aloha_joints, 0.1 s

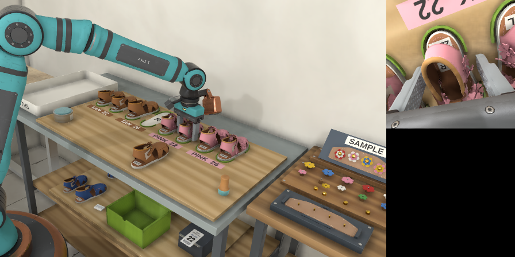R joints 22 13 99 0 67 -22, 717 -264 30, 0 0 -100, 0 100 0, 68. Base. Camera -169 -1122 675, 65 61 -45, 71 -71 7
[0.382, 0.233, 1.736, 0.000, 1.170, -0.384, 0.62, 0.000, 0.000, 0.000]

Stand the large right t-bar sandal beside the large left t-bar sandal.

[0.382, 0.232, 1.734, 0.001, 1.173, -0.385, 0.62, 0.000, 0.000, 0.000]
